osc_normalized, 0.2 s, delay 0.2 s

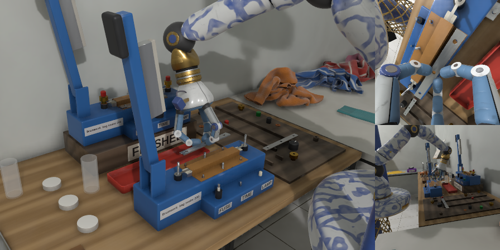R 285 391 102, -31 -23 -92, 75 54 -39, 15, tips 0 -19 133, 11 7 131, -12 7 131. Base. Camera -494 504 528, 90 -8 -43, -8 -100 3

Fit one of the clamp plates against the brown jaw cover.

[0.000, 0.000, 0.000, 0.000, 0.000, 0.000, 0.99, 0.000, 0.000, 0.000, 0.000, 0.000, 0.000, 0.000, 0.000, 0.000, 0.000, 0.000, 0.000]
